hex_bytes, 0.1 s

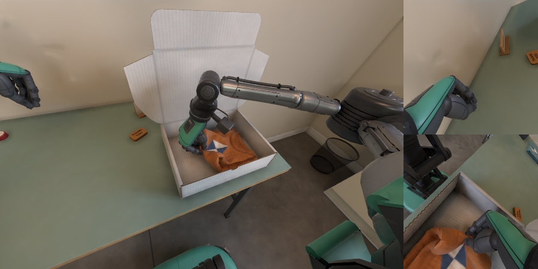R 28 385 289, 41 90 17, -83 44 -34, 0, tips 14 39 125, 21 53 126, 3 51 125, -13 47 121, -28 49 109. L -460 274 340, -6 100 -4, -14 -4 -99, 0, tips 15 -41 124, 21 -51 125, 4 -49 125, -13 -50 122, -28 -53 109. Base. Head -22 36. Camera 422, 6 73 68, 100 -8 0

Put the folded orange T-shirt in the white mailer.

800800800800800800FFF7ED72686680D8A783A7FE87B81C7FA85A8077F984E807800800800800800800FFF800800800800800800800800800800800800800800800800800800800800
